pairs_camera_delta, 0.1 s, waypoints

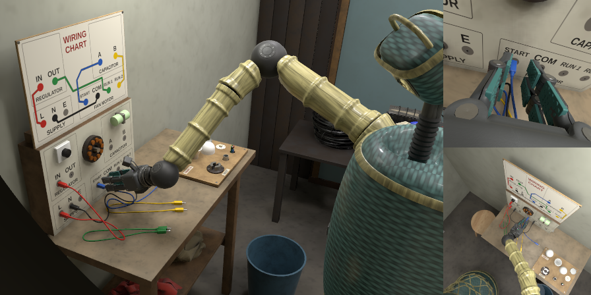R -361 112 1461, -82 13 55, 46 -41 79, 26. Camera 907, 5 -88 -48

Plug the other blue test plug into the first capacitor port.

position x=+56 y=-36 z=-8 rotation rx=-11.7 ry=+19.2 rz=-9.4 grip=+24
